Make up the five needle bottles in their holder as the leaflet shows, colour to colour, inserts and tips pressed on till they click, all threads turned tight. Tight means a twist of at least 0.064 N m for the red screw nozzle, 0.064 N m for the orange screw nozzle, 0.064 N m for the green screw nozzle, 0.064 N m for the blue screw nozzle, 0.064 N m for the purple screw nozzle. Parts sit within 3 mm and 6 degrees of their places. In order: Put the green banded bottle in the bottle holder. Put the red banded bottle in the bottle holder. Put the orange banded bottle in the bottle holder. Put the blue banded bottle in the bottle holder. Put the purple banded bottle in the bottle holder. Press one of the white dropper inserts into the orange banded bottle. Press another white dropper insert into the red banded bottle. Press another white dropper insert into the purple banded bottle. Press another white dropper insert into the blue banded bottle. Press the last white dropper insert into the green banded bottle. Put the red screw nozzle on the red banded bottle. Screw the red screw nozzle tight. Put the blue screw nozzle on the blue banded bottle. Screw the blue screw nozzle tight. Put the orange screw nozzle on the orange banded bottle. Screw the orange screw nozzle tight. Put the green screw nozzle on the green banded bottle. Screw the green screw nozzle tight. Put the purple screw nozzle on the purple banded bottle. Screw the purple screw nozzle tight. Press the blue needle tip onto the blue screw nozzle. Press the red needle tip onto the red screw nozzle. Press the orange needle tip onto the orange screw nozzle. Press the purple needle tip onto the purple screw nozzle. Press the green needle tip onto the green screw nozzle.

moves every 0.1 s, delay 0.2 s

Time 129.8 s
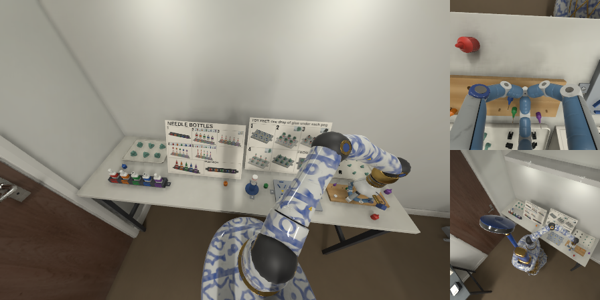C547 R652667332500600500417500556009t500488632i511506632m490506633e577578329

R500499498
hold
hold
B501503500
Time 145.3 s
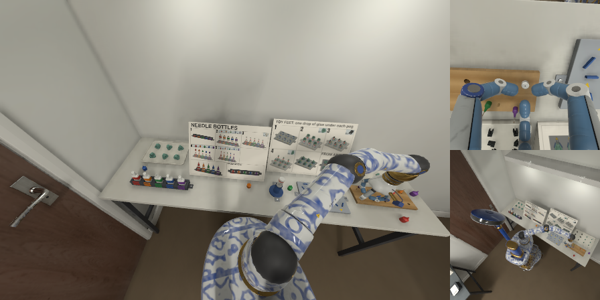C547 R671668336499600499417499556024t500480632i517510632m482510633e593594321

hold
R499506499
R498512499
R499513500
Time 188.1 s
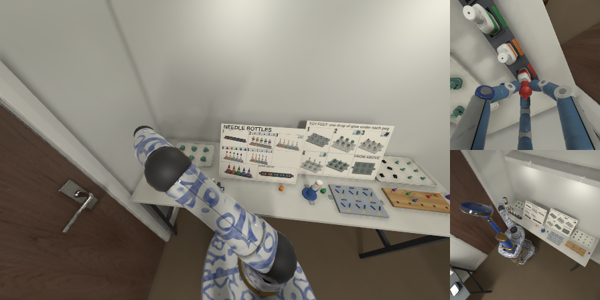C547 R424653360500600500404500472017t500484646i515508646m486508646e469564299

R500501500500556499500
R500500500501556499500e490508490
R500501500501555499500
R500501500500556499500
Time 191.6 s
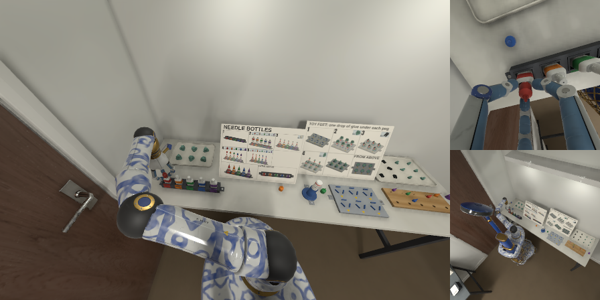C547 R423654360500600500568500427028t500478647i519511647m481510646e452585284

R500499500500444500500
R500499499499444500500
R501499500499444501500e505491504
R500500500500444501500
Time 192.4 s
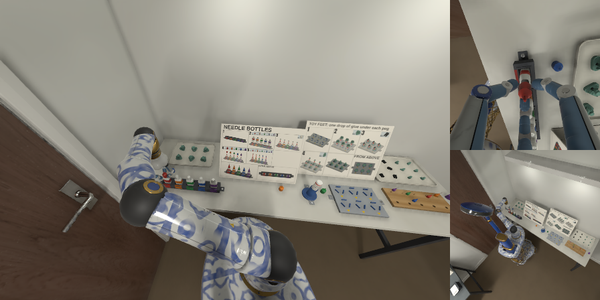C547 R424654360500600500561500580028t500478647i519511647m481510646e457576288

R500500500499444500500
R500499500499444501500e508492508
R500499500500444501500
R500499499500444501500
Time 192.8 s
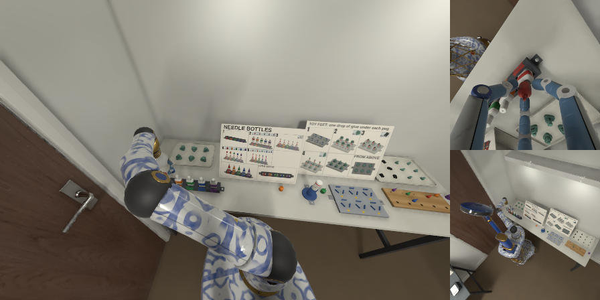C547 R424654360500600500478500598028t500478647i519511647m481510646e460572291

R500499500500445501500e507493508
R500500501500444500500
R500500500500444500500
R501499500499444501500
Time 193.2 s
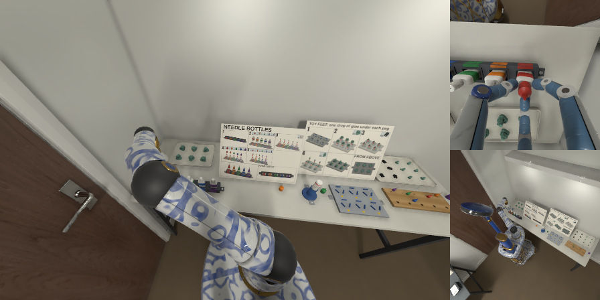C547 R423653360500600500412499547028t500478647i519511647m481510646e464568294

R500499500499444501500e508494508
R500499500500444501500
R500500499500444501500
R501499500500444501500
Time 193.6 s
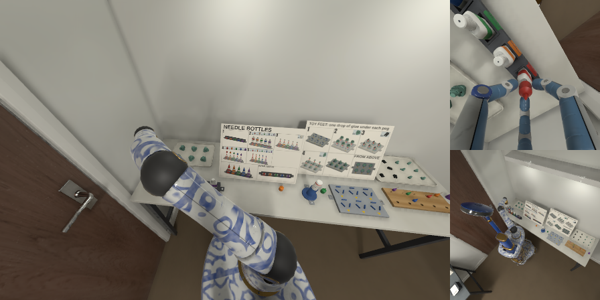C547 R424653360500600500407500463028t500478647i519511647m481510646e468565298

R500499500500444501500e507497508
R500499500500445501500
R500499500500445501500
R501499500500444501500
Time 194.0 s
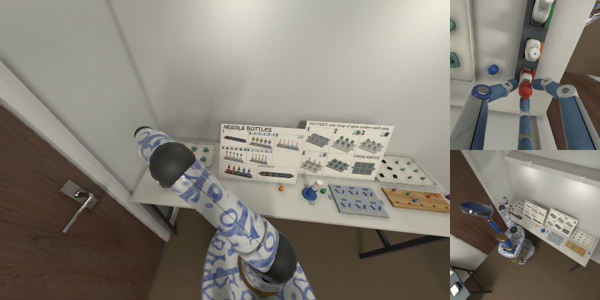C547 R424654360500600500469500405028t500478647i519511647m481510646e472563302

R500500500500448501500t500504500i497498500m502499501
R500500500500468501500t500506500i495497500m504498501
Rt500506500
R500499500500499500500t500506500i495497500m505497500
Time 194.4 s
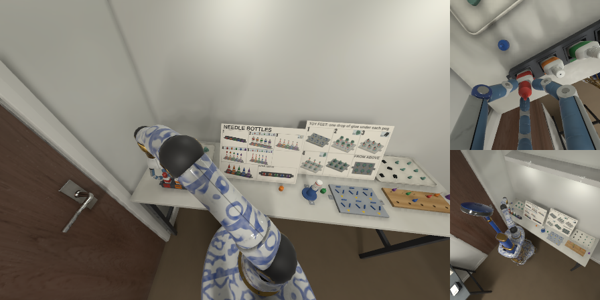C547 R424653360500600500550500413027t500479647i519511647m481510646e476561307

Rt500502499i498499499m502499499
Rt500505498i494497497m507496497
Rt500507496i490495494m510494494
hold
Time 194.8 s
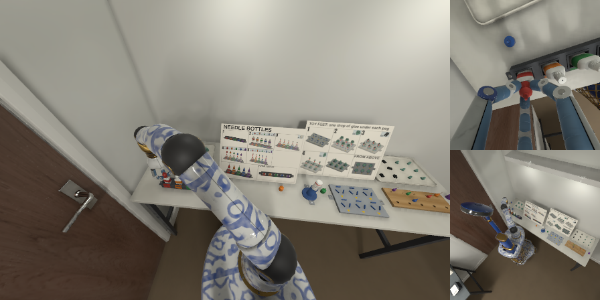C547 R424653360500600500558500418019t500484647i516509647m484509648e477561308

hold
Ri491495496m509496496
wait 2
R500500500500524500500
R500500500500548499500
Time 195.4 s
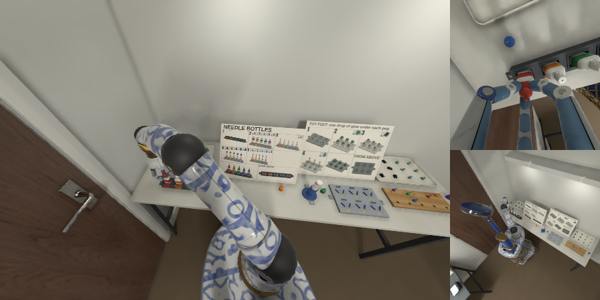C547 R424653360500600500558500418017t500485647i515508647m485509647e477561308

R500501499500555499500
R500501500500556499500
R501500500500556499500
R500500500500555499500i490497495m508494495
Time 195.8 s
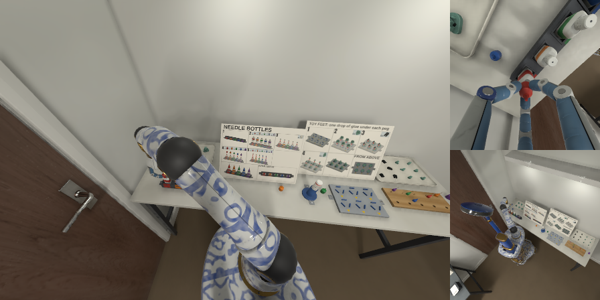C547 R424654360500600500492500400017t500485646i515507647m485509647e475561305

R500500500500556499500e489505489
R500500500500556499500
R500500499500556499500
R501501500500556499500
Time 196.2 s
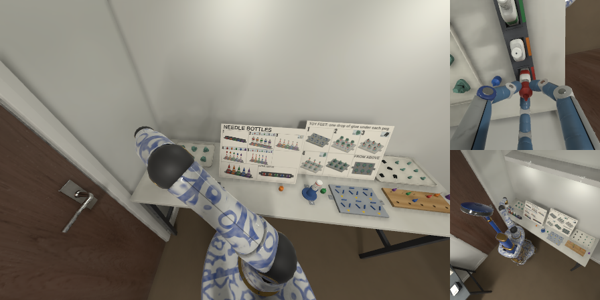C547 R424654360500600500419500441017t500485646i515508646m485509646e471563301

R500501500500556499500e489508490
R500500500500556499500
R500500500500556499500
R500501501500556499500
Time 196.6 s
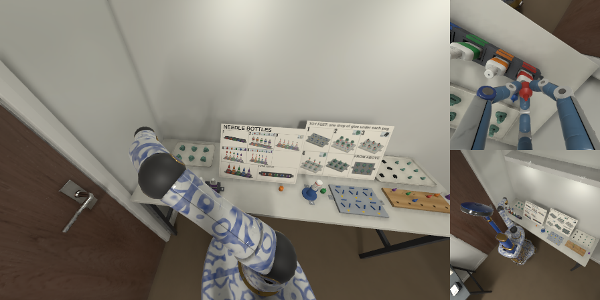C547 R424654360500600500403500524017t500485646i515508646m485509646e466566297

R500501500500556499500e491509491
R500500500501556499500
R500501500501556499500
R500501500500556500500e491510492
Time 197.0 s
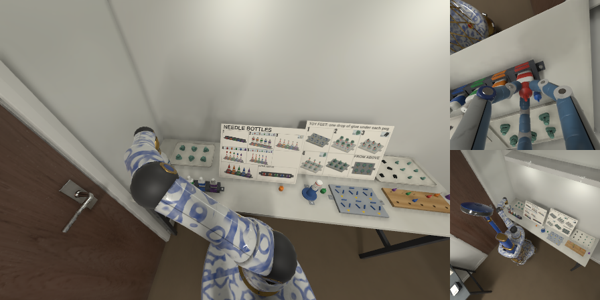C547 R424654360500600500455500589017t500485646i515508646m485508646e463569294

R501501500500556500500i490497496m509495496
R500501500501556499500
R501500500500556499500e492511493
R500501500500556500500
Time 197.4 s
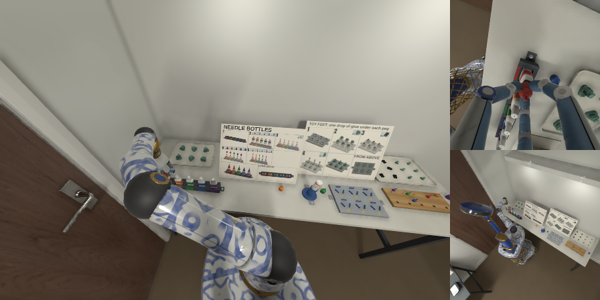C547 R423654360500600500539500592017t500485646i515508646m485508646e459573290

R500501500501556499500
R501501500500556499500
R500501500500556500500e494511495
R501501500500556499500
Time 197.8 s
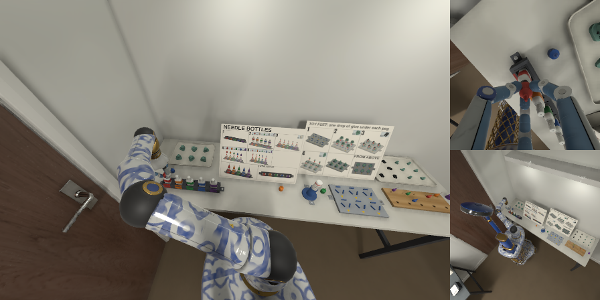C547 R423654360500600500596500529017t500485646i515508646m485509646e456577287

R500501500500555499500
R500501500500555499500e494513495
R500501500500556499500
R500501500500552499500t500504498i493498497m507497497
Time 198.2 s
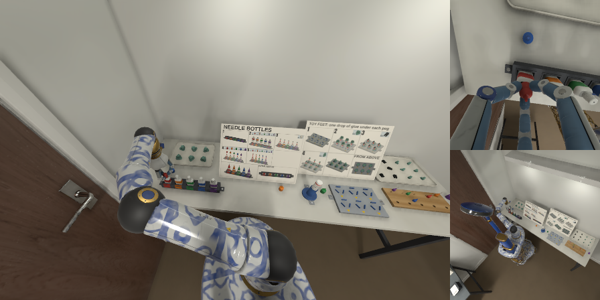C547 R423654360500600500584500447017t500485646i515509646m485509646e454581286

R501501500500532499500t500501499i498499499m502499499
R500501499500511500500t500499500i500501500m499500500
Rt500499500i501502500m498500500
Rt500498500i501502500m498500500
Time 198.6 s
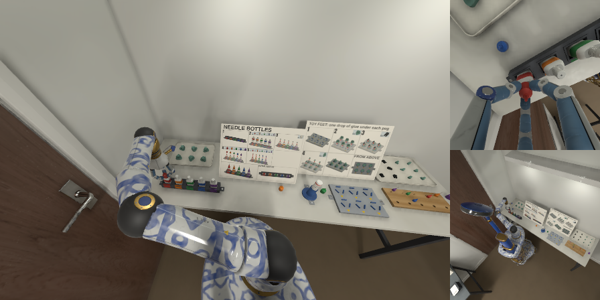C547 R423654360500600500538500408018t500484646i516508646m485510646e452585285

Rt500498500i502502500m497501500
Rt500497500i503502500m497501500
Rt500496500i502501500m498501500
hold
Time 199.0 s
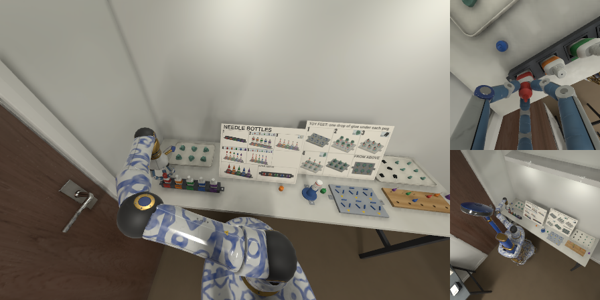C547 R423655360500600500538500408023t500482646i517510646m482510646e452585284

hold
hold
hold
R500499500500479500500e500500500
R500499500500457500500
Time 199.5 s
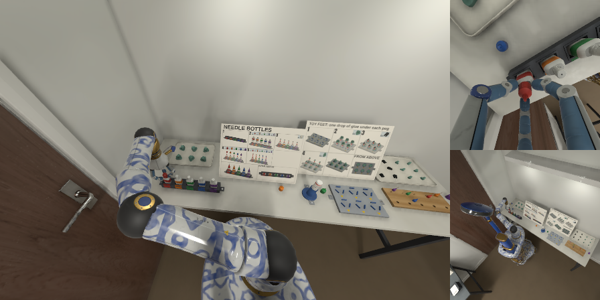C547 R423655360500600500538500408028t500478646i519511646m481511646e452585284

R500500500500450501500
R501500500500450501500
R501499500500450500500e504492502
R500499500500454500500t500503500i498499500m502499500
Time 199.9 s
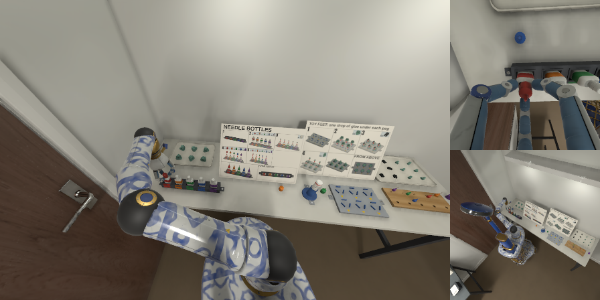C547 R423655360500600500585500447028t500478646i519511646m481511646e453583285

R500499500500472501500t500505500i496498500m504498500
R501499500500490501500m504498500
R500500500t500505500i496498500m504498500
Rt500505500i496498500m504498500
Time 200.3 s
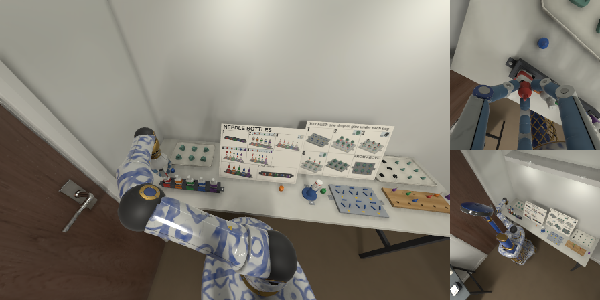C547 R424654360500600500600500498022t500482646i517510646m483510647e454580286

Rt500502499i497499499m503499499
Rt500504497i493496496m507496496
Rt500505497i492495495m509495495
Rt500506497
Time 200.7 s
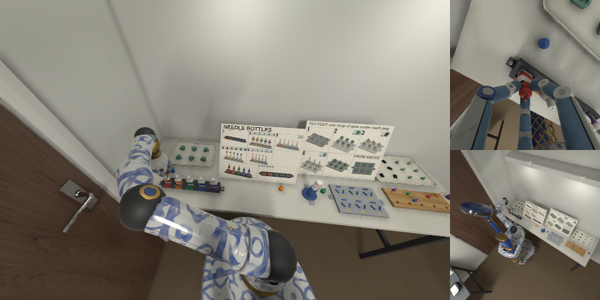C547 R423654360500600500600500499019t500484647i515509647m484509647e455579286

Rm507496496
hold
hold
hold
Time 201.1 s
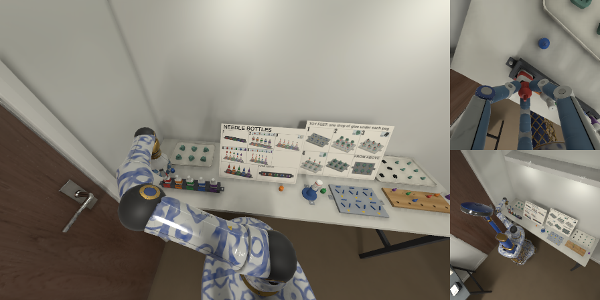C547 R423654360500600500600500499017t500484646i515508646m486509646e455579286

R500500500500521499500
R500500500500543499500e495510496
R501500500500549499500
R501500500500550500500i491499496m505494497
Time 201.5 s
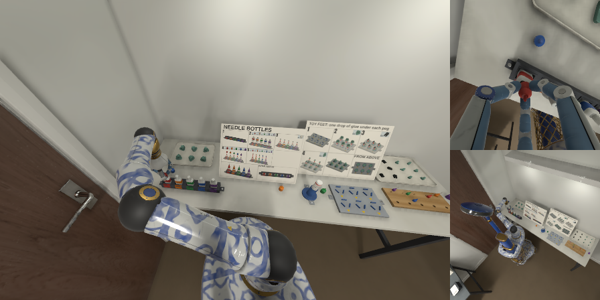C547 R423654360500600500597500476017t500484646i515507646m486509646e454580286

R501500500500550500500e495511496
R501500500500546499500i490501497m503491498
R500500499500528499500i491502498m503489497
R500500499500510500500
